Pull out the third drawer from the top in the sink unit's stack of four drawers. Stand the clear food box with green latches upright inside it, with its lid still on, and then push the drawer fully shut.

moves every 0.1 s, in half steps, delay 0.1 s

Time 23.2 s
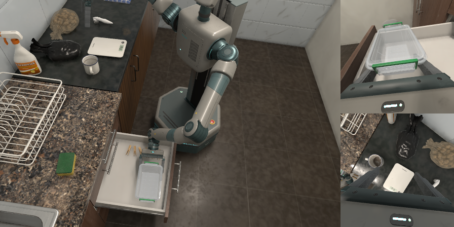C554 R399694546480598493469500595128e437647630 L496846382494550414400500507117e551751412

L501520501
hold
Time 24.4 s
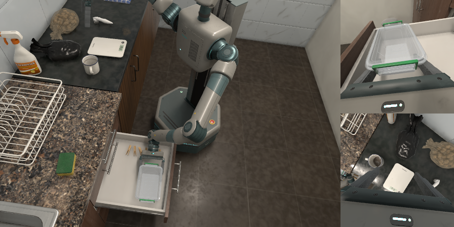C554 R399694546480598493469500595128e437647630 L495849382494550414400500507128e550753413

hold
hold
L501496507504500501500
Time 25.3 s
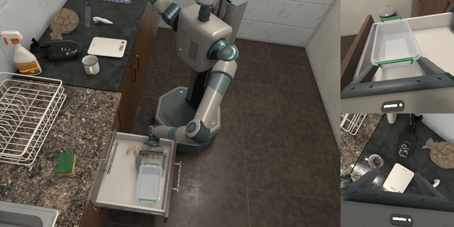C554 R399694546480598493469500595128e437647630 L496846391494563423400500507128e553748409

L506450559518500499500
L506444554514500500500e506462483
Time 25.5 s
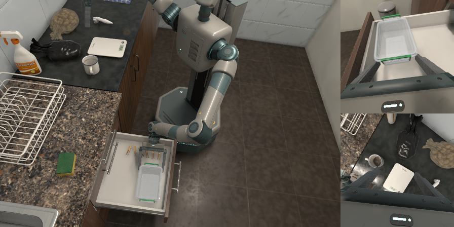C554 R399694546480598493469500595128e437647630 L496842397494569428400499507128e555744406

L514436545510500501500e510460482
L523426531508502506485e530454473
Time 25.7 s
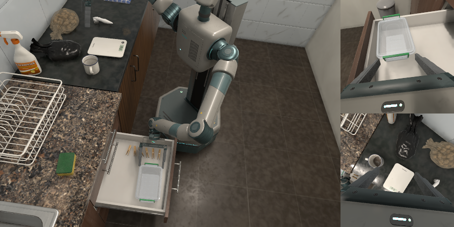C554 R399694546480598493469500595128e437647630 L497837401494571430400499508128e556740405

L535418518508502511500e554450466
L548416503510502516460e581444459
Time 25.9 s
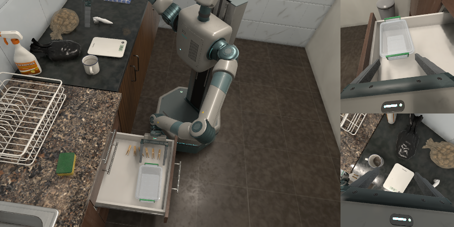C554 R399694546480598493469500595128e437647630 L499831403492573432400497508113e559737402

L559420491510500518460
L571432483511500520460
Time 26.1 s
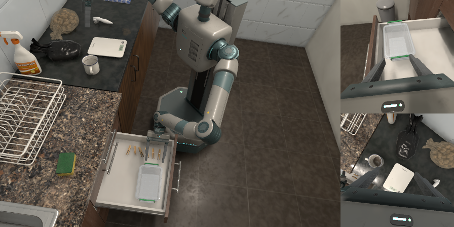C554 R399694546480598493469500595128e437647630 L503824403488574434401491509073e567732399

L578444476513498524460
L588462472514496525460
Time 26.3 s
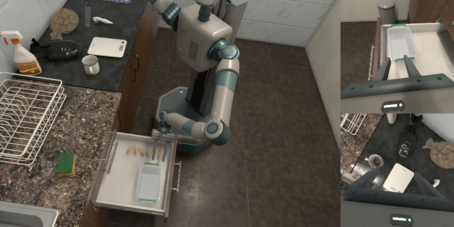C554 R399694546480598493469500595128e437647630 L509819401483576437401485508033e578728396

L592476470516494527467
L598492470517492528500
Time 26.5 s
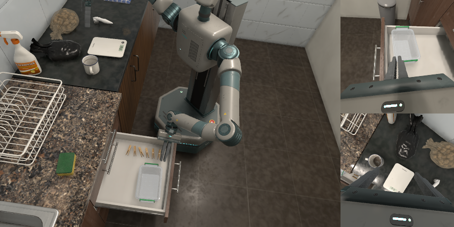C554 R399694546480598493469500595128e437647630 L516817399479577440403478506000e591726394

L599508472518492530500
L596526474520494531500
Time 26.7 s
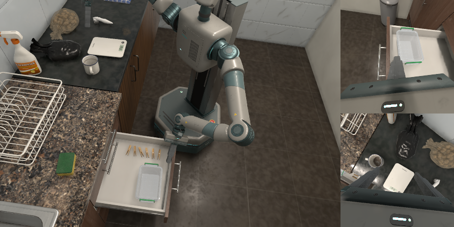C554 R399694546480598493469500595128e437647630 L524817396474578443405469502000e605724395

L589542479521494533500
L575560482521496533500
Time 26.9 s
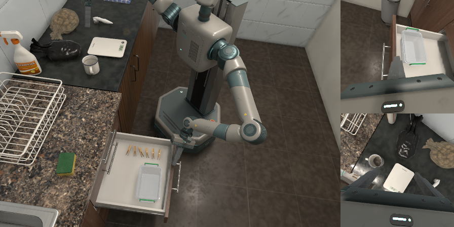C554 R399694546480598493469500595128e437647630 L531820394468578447408461499000e618724397

L557576486523496531500
L538580493521498527500
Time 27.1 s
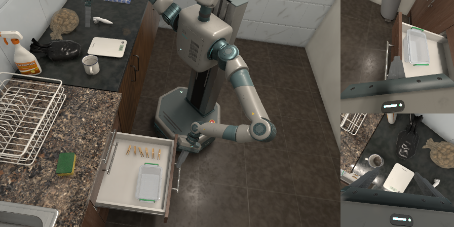C554 R399694546480598493469500595128e437647630 L537826393461578451412453495000e627724400

L521574496518500521500e524512510
L511554500514502514500
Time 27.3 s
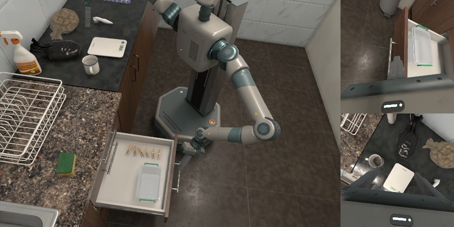C554 R399694546480598493469500595128e437647630 L539832392456578455415448492000e630725401

hold
hold
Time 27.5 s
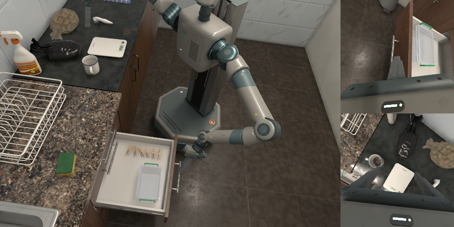C554 R399694546480598493469500595128e437647630 L539836392454578458417445491000e630726401

hold
hold
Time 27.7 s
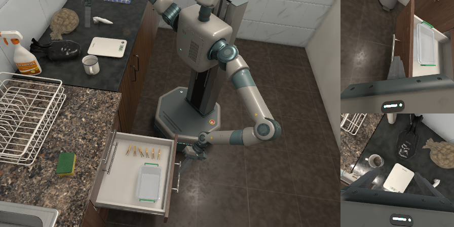C554 R399694546480598493469500595128e437647630 L539836392453578459417445490000e630726401

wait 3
L499498501
hold
hold
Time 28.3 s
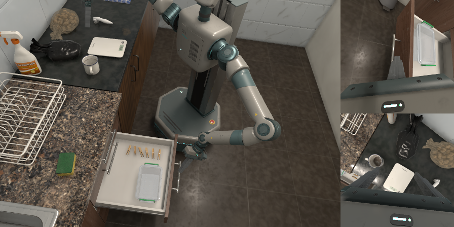C554 R399694546480598493469500595128e437647630 L539836392453578459417445490000e630726401

hold
L483498503499500501500
L467498507497500503500
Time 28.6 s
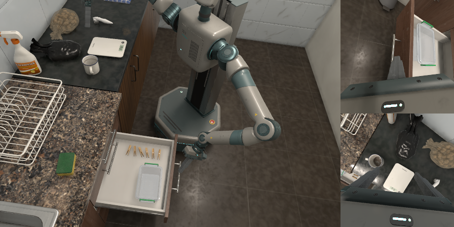C554 R399694546480598493469500595128e437647630 L539836392453578459417445490000e630726401

L452498509
L445498510
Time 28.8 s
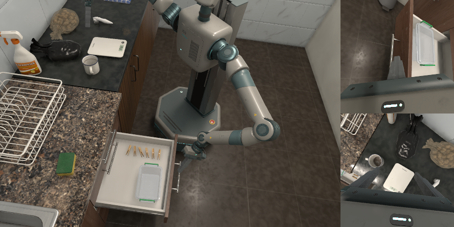C554 R399694546480598493469500595128e437647630 L537836393453578458417445491000e629727401

L434496510499502501500
L422496510497502503500
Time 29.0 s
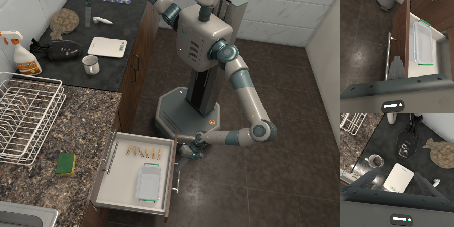C554 R399694546480598493469500595128e437647629 L532836393453577458417445491000e623729399

L398496511496504504500
L384496514496504504500
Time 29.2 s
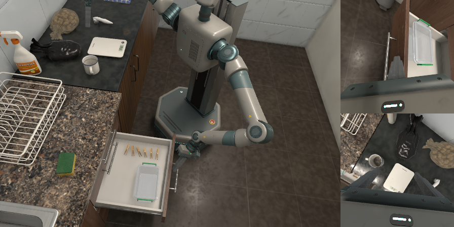C554 R400694546480598493468500595128e437647629 L526836394452577458417444492000e617731398

L374496516496504504500e391526487
L370496517497506506500e387524492
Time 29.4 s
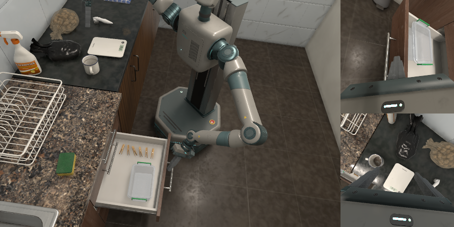C554 R399694546480598493469500595128e437647630 L520836395452576457418444493000e614732398

L370496517497506506500
L370496517497506506500
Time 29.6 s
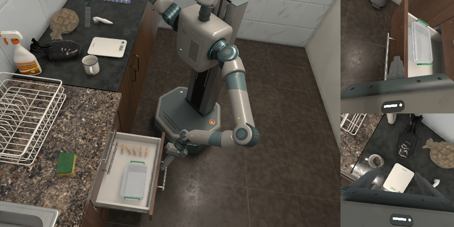C554 R399694546480598493469500595128e437647630 L507836396450575457418443494000e600735397

L370496517497504506500
L370496517497504506500
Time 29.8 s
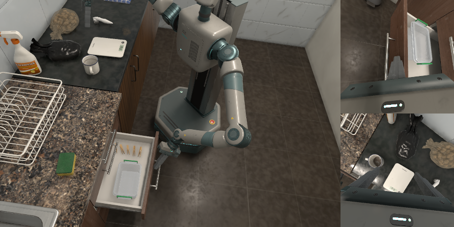C554 R399694546480598493469500595128e437647630 L497836397449575457419442496000e591737397

L370496517497504506500
L370496517497506506500e391516518
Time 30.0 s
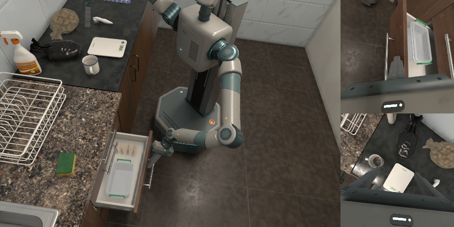C554 R399694546480598493469500595128e437647630 L487836399448574457419441497000e583739398

L373496517497506506500e391512521
L373496517497506506500
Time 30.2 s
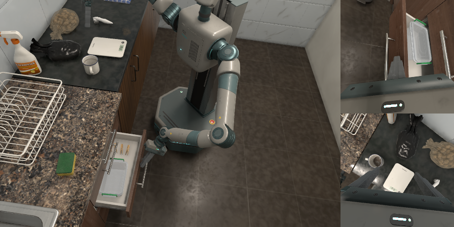C554 R399694546480598493469500595128e437647630 L476836400447573457420440498000e574740399

L373496517497504506500
L376496517497504506500
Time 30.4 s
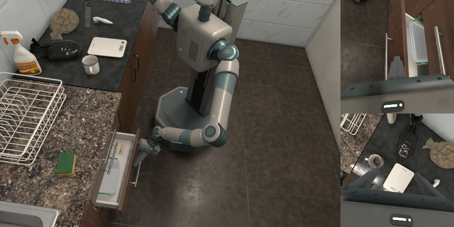C554 R399694546480598493469500595128e437647630 L469836401446572457420440500000e570740400

L385496516497504506500
L398496514
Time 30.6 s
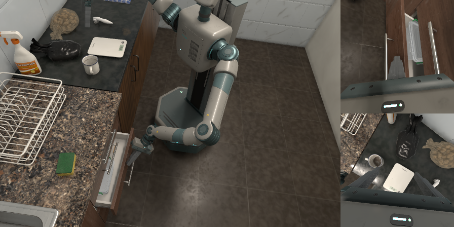C554 R399694546480598493469500595128e437647630 L456836402444571457421439501000e558742405

L418496511499504504500
L434496510
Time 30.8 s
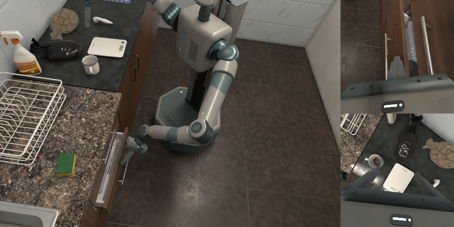C554 R399694546480598493469500595128e437647630 L448836403443570457422438502000e552743407

L446496509
L453496507500502503500
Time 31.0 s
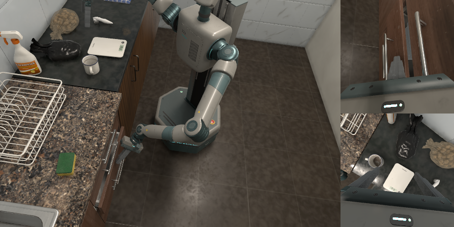C554 R399694546480598493469500595128e437647630 L443836404443570457422438503000e548743409

L462496507
L470496504
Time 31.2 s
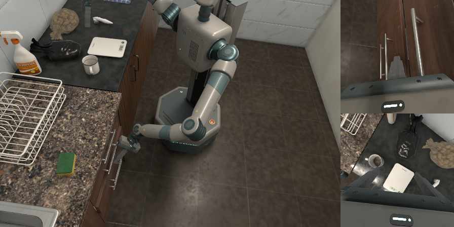C554 R399694546480598493469500595128e437647630 L439836404442570457422437503000e546744411

L484496501499502501500
hold
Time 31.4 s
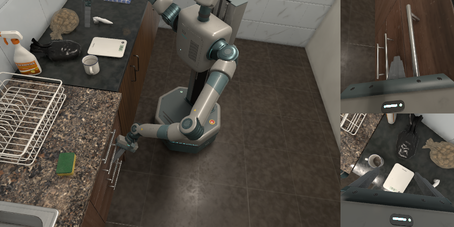C554 R399694546480598493469500595128e437647630 L436836405442569458422437503000e544744411

hold
hold
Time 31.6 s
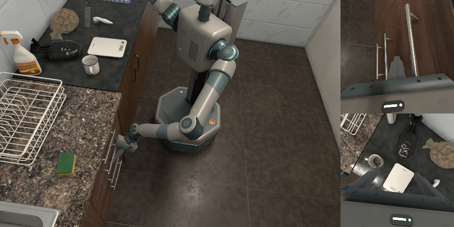C554 R399694546480598493469500595128e437647630 L436836405442569458422437504000e544744411

L497498500
hold
L510496499500500503510
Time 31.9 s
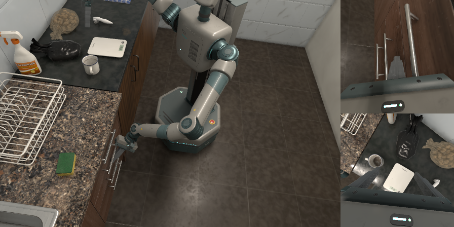C554 R399694546480598493469500595128e437647630 L436836405442569458422437504000e544744411

L531494494500500503508e523492486
L548484491500500503505e542486475
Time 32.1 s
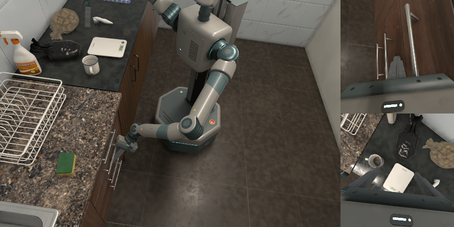C554 R399694546480598493469500595128e437647630 L438837405442569458422437504009e546744411

L575484490e558484467
L589482490500500500529
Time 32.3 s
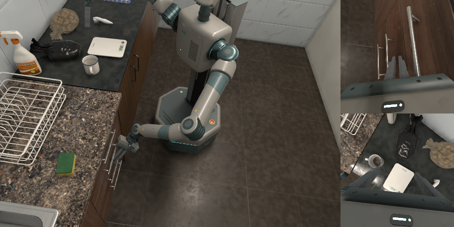C554 R399694546480598493469500595128e437647630 L441835404441569458423437504013e550742408

L599478489
L605476489500500500526
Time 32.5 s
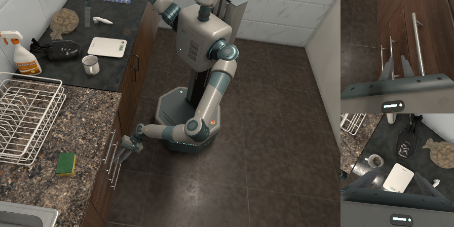C554 R399694546480598493469500595128e437647630 L448834403441569458423437504042e556741405

L609474487
L600474490500500500513
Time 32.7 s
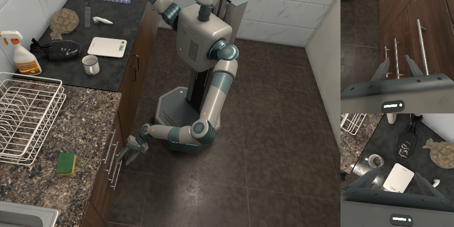C554 R399694546480598493468500595128e437647630 L457832402441569458423437504067e564740402

L586478490
L561484493
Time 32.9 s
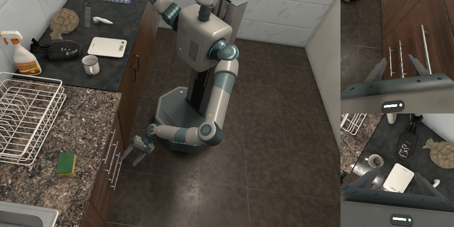C554 R399694546480598493468500595128e437647630 L465830401441569458423437504080e572738399

L535490496
hold
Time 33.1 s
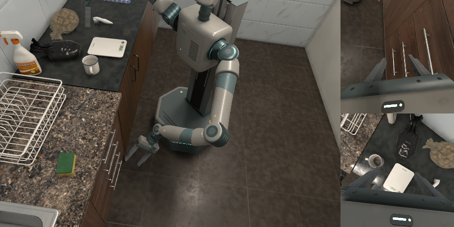C554 R399694546480598493469500595128e437647630 L470829401441569458423437504080e575737399

hold
hold
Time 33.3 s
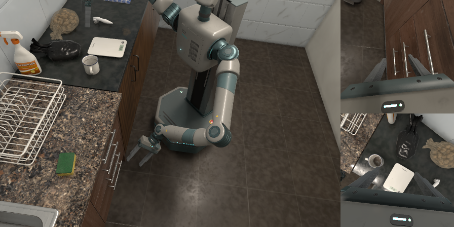C554 R399694546480598493469500595128e437647630 L471829401441569458423437504080e576737398

hold
hold
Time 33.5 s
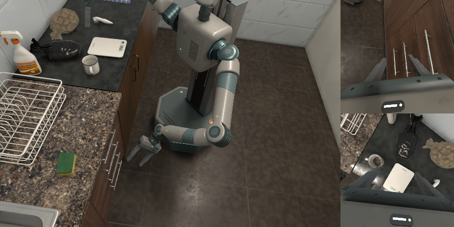C554 R399694546480598493469500595128e437647630 L471829401441569458423437504080e576737398

hold
L503498500
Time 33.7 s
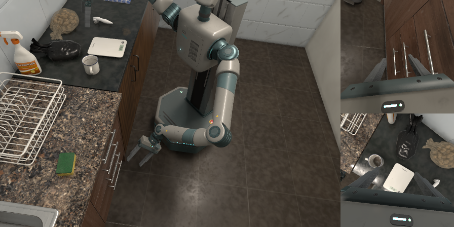C554 R399694546480598493469500595128e437647630 L471828401441569458423437504080e576737398

hold
hold
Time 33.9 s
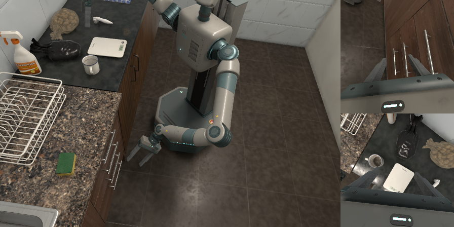C554 R399694546480598493469500595128e437647630 L471828401441569458423437504080e576737398

hold
hold
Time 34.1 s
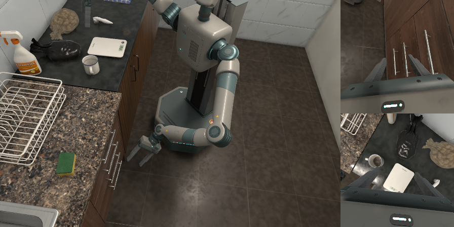C554 R399694546480598493469500595128e437647630 L471828401441569458423437504080e576737398

done
